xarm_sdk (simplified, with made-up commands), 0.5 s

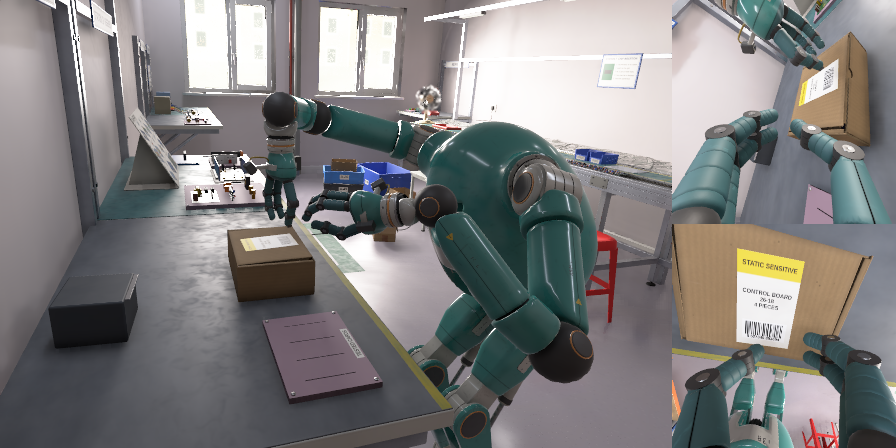R 544 -35 128, -2 -1 -100, 24 -97 1, 43, tips 0 -31 145, 12 29 147, -12 29 147. L 517 139 174, 68 -68 -26, -51 -19 -84, 13, tips 0 16 146, 12 -14 147, -12 -14 147. Base. Camera 758 954 440, -31 -90 -31, -95 32 4
right.set_servo_cartesian([543.8, -35.1, 127.6, 179.7, 1.4, 13.8])
right.set_gripper_position(288)
right.move_thumb(0.0, -30.8, 145.5)
right.move_index(11.5, 29.2, 146.6)
right.move_middle(-11.5, 29.1, 146.6)
left.set_servo_cartesian([517.5, 138.7, 173.6, -107.2, -28.3, -126.8])
left.set_gripper_position(87)
left.move_thumb(0.0, 15.6, 145.9)
left.move_index(11.5, -14.5, 146.9)
left.move_middle(-11.5, -14.3, 146.9)
base.move(0.0, 0.0, 0.0)

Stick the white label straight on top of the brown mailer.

right.set_servo_cartesian([579.8, -125.6, 162.8, 179.7, 1.5, 13.8])
right.set_gripper_position(336)
right.move_thumb(0.0, -33.5, 145.1)
right.move_index(11.5, 32.6, 146.3)
right.move_middle(-11.5, 32.5, 146.3)
left.set_servo_cartesian([517.7, 138.5, 173.1, -107.2, -28.3, -126.7])
left.set_gripper_position(82)
left.move_index(11.5, -14.1, 146.9)
left.move_middle(-11.5, -14.2, 147.0)
base.move(0.2, -0.2, 0.0)
